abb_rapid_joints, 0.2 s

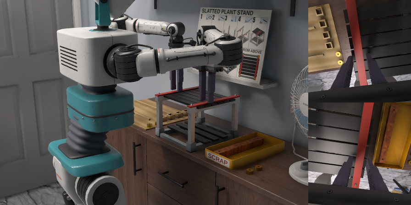R joints 96 31 -88 99 -84 94 -116, 453 -113 208, -1 0 -100, 6 -100 0, 36. L joints 103 30 -97 98 -78 88 -110, 457 108 207, 0 0 -100, 6 -100 0, 36. Torso joints 387. Base. Camera -528 -1361 642, 49 83 -27, 86 -51 -2
T_ROB_R: MoveAbsJ [96.3,31.0,-88.1,98.7,-83.5,94.2,-115.5], vmax, fine, tool0;
T_ROB_R: g_MoveTo 35.7;
T_ROB_L: MoveAbsJ [103.5,29.6,-97.5,97.8,-78.5,87.6,-109.5], vmax, fine, tool0;
T_ROB_L: g_MoveTo 35.7;
Set_torso [386.7];
Set_base [0.0,0.0,0.0];

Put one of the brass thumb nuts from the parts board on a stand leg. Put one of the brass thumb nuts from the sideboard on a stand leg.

T_ROB_R: MoveAbsJ [99.4,31.9,-87.5,98.5,-80.7,96.1,-116.3], vmax, fine, tool0;
T_ROB_L: MoveAbsJ [105.8,30.5,-95.9,98.0,-76.2,90.1,-109.9], vmax, fine, tool0;
Set_torso [388.4];
